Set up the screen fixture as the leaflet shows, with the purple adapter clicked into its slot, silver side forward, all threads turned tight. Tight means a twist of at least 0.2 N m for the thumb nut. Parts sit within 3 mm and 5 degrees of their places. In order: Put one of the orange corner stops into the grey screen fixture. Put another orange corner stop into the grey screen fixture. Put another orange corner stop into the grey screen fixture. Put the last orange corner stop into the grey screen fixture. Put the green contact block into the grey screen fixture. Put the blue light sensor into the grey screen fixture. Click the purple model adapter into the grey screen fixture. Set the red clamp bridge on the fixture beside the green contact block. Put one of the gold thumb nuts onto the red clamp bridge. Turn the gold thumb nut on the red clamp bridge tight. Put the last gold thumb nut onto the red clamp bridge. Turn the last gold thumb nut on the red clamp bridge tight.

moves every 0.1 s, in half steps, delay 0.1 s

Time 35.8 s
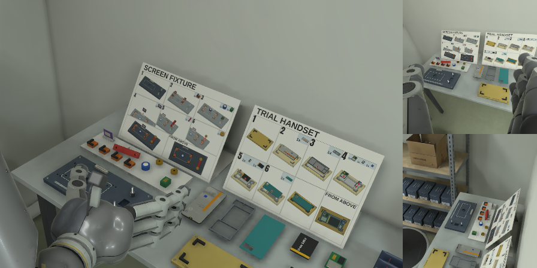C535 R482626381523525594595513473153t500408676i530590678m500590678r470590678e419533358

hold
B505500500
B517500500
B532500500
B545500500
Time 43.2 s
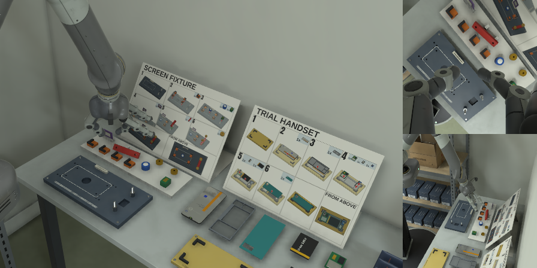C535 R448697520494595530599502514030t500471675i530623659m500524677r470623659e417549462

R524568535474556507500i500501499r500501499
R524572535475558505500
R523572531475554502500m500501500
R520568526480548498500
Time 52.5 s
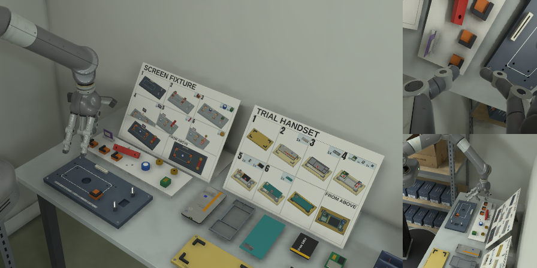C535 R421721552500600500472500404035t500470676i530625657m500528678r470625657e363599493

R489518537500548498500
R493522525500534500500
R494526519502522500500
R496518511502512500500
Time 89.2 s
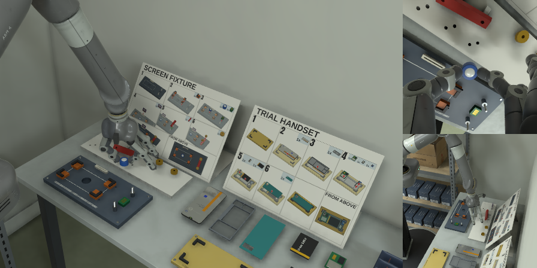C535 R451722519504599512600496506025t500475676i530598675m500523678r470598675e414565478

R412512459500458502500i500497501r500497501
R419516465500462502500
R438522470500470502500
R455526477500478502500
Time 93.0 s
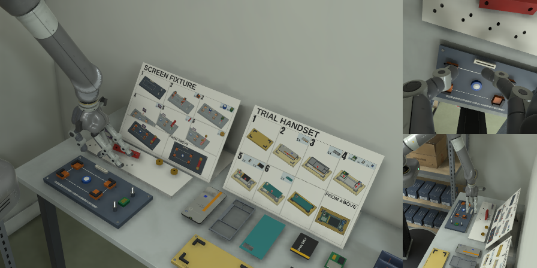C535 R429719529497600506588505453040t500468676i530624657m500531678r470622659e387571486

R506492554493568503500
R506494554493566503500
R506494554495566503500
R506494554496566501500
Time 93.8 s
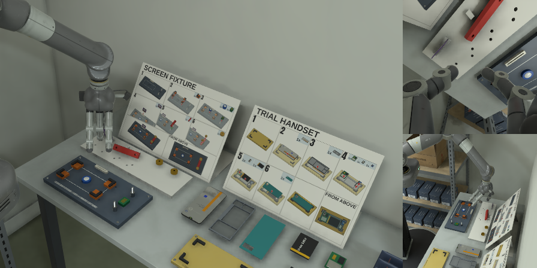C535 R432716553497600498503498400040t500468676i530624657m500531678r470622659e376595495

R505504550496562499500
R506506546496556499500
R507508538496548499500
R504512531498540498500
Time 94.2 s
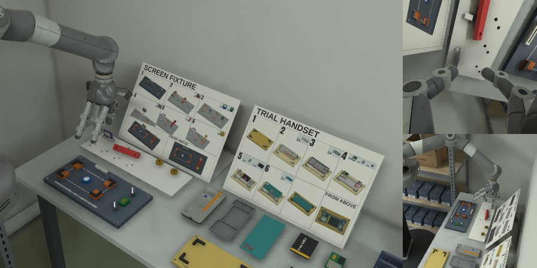C535 R433718563496600495460494408040t500468676i530624657m500531678r470622659e378607498

R502514525498530498500
R503516517500522500500
R504512509500512500500
R502506502
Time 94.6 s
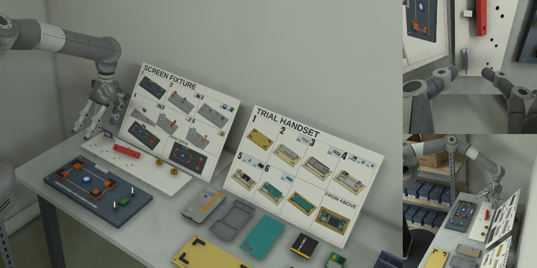C535 R434721567496600494444493417040t500468676i530624657m500531678r470622659e381613499

R498502500
R498502500
hold
hold
R500506500t500504500m500495500r500502498
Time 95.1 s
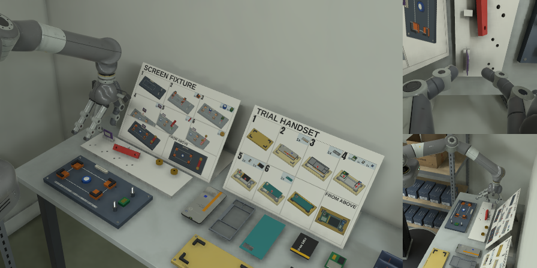C535 R434721568496600494445493417040t500468676i530624657m500531678r470622659e381613499

R500514500t500505500m500494500
R502528500
R502536500t500505500m500494500r500503497
R502534500t500505500
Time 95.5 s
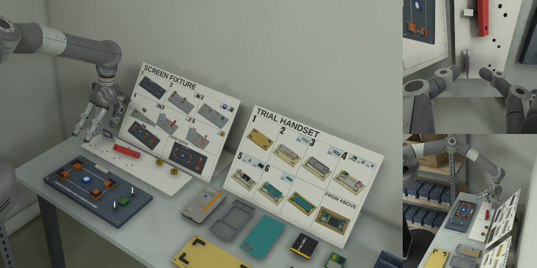C535 R434726568496600494445493417030t500472676i530624657m500525678r470621660e382617499

R502526500t500502500i500499501m500496499r500503497
R500514500t500505499i500495504m500491497r500500499
R500506500t500501500i500501500m500499500r500505496
Rm500502501r500505496
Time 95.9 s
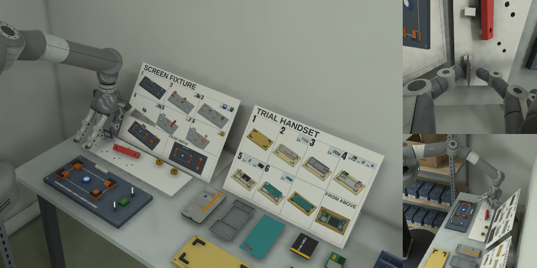C535 R434731568496600494445493417018t500476675i530622659m500518677r470619662e383620500

Rr500505496
R500500500r500503497
hold
Rt500503500m500496500
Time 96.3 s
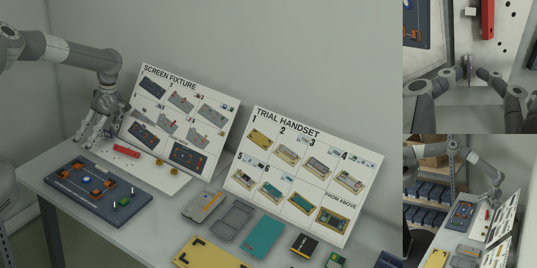C535 R434731568496600495445493417022t500476676i530624657m500521678r470623659e383620500

Rt500504500m500495500
Rt500504500m500495500
Rt500504500m500495500
Rt500504500m500495500
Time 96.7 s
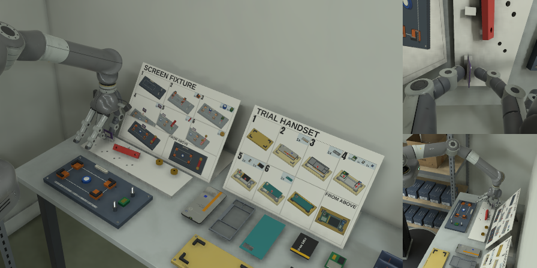C535 R434731568496600495445493417013t500480675i530624657m500516678r470621660e383620500

Rt500504500m500495500
Rt500504501m500495500
Rt500504501m500495500
Rt500505500m500495500
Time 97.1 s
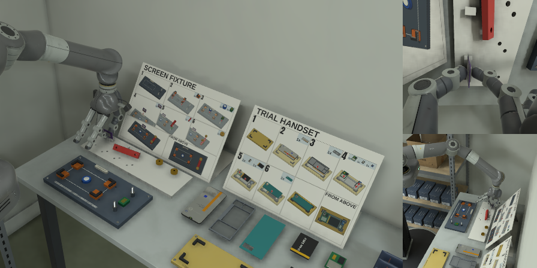C535 R434731568496600495445493417003t500484676i530624657m500510678r470621660e383620500

Rt500502499m500496498
Rt500507496i500496504m500488494r500501499
Rt500512494i500493506m500480490r500497502
Rt500514493i500493506m500479489r500493505
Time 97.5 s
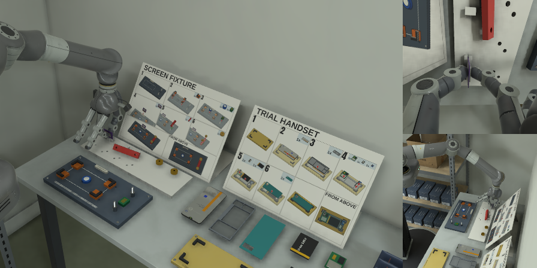C535 R434731568496600495445493417000t500486676i530623658m500509678r470620661e383620500

R500492500i500492506m500479489r500493505
R500484498t500513494i500492506r500496503
R499472492i500492506
R501462482i500492505r500501499
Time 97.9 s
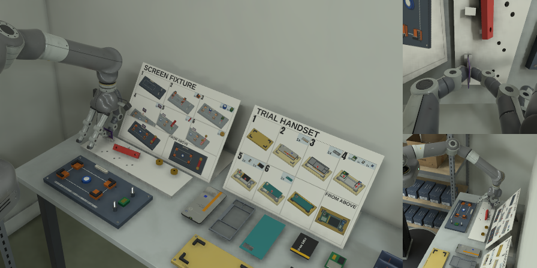C535 R434728567496600495445494417000t500487675i530613666m500508678r470607671e382617499

R503460460i500492505e467458494
R504468436498500502500i500493504
R504476415i500493504r500503498
R506482403495500503500
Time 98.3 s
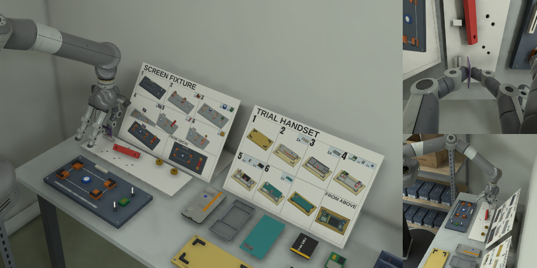C535 R434721557496600495445493417000t500487675i530604672m500508678r470604673e374605497

R506492399493500503500i500495502
R506500401
R505508409496500501500i500497501r500503498
R505512420495500503500i500497501
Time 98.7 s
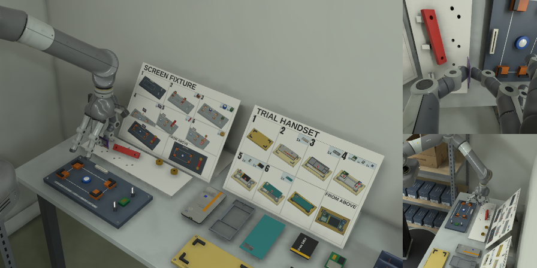C535 R436719535495600493445491417000t500487675i530598675m500508678r470605672e370596494

R503520438
R504526456496500501500
R502526476
R500522490
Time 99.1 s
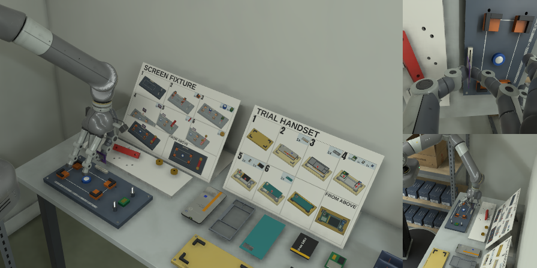C535 R436724523493599491445488417000t500487675i530595676m500508678r470605672e371596495

R501514496
R500506500
hold
hold
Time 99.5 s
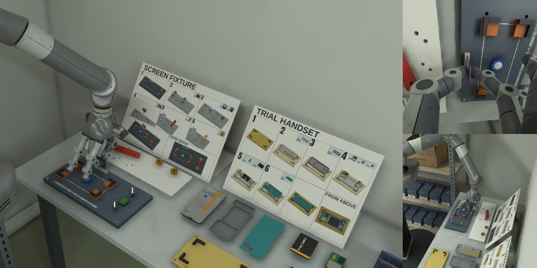C535 R436727522493599490445488417000t500487675i530595676m500508678r470605672e371597495

hold
Rt500519491m500470483
R500502498500500498500t500521489m500467480
R500504498t500522489
R500506500
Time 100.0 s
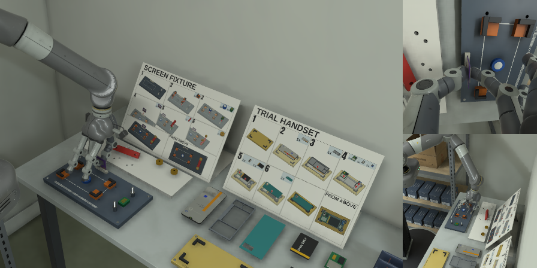C535 R436727522494599490445489417000t500487675i530595676m500508677r470605672e371597495

R500508500m500467480
R500512500
R500514500
R500516498
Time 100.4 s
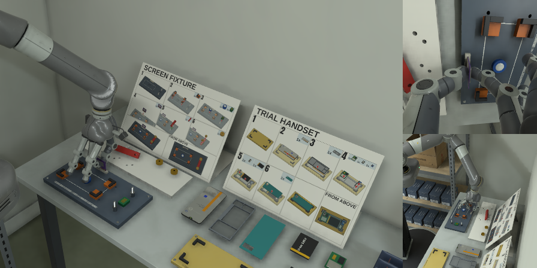C535 R436729522494599490445489417000t500487675i530595676m500508677r470605672e371599495

R500518498
R500518500
R500512500
R500500500
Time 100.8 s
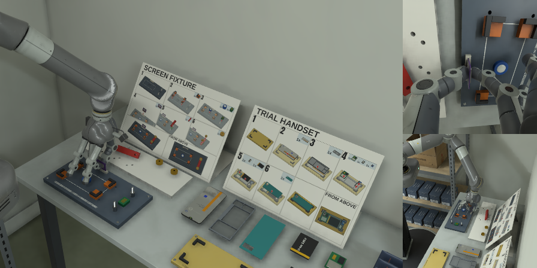C535 R436730522494599490445489417000t500488675i530595676m500508677r470605672e371600496

R500496500
R500496500
R500496500
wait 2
Rt500511495m500482491r500501499
R500498500t500500499m500499500r500501500
Rt500499500m500501500r500501500
